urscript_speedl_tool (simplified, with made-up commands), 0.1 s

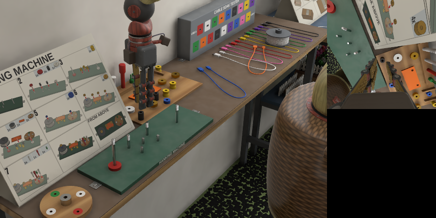R -64 682 1225, 0 100 0, -58 0 82, 29. Base. Camera 761, 0 51 86, 100 0 0

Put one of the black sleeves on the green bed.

speedl(in_tool([0.004, -0.001, 0.003, 0.03, -0.02, -0.01]), a=5)
rq_move(199)
set_base([0.000, 0.000, 0.00])
